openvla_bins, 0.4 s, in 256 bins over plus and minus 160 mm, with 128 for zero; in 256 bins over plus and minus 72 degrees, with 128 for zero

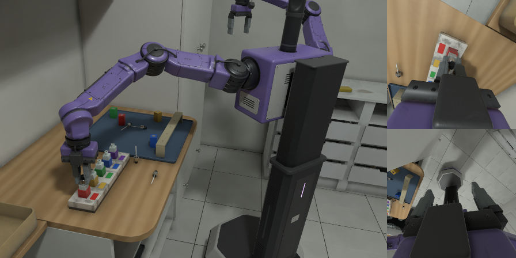R 223 -486 1588, -6 89 46, 84 -20 51, 94. L -340 153 982, -7 89 46, -100 -5 -6, 19. Base. Camera 704, 6 -89 -46

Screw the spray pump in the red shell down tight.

128 128 128 128 128 128 255 128 128 128 123 201 166 29 128 128 128
